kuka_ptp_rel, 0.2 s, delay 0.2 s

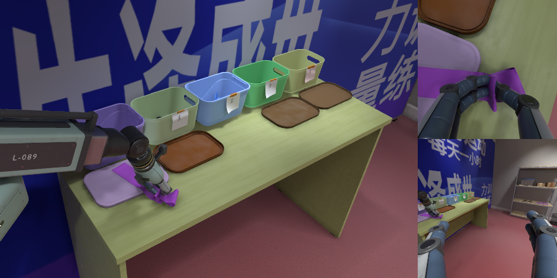R joints 19 79 121 86 -89 -17, 634 -110 1049, 33 94 -7, 94 -32 10, 126, tips 0 -75 146, 12 74 147, -12 74 147. L joints 52 66 29 -6 -44 104, 345 575 762, 17 33 -93, 89 -46 0, 0, tips 0 12 145, 12 -4 142, -12 -5 143. Torso joints 661. Camera 554 -231 1567, -8 80 -60, 99 14 6

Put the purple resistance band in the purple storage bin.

L: PTP_REL {A1 2.08, A2 5.70, A3 -4.1, A4 1.51, A5 -5.56, A6 -3.81}
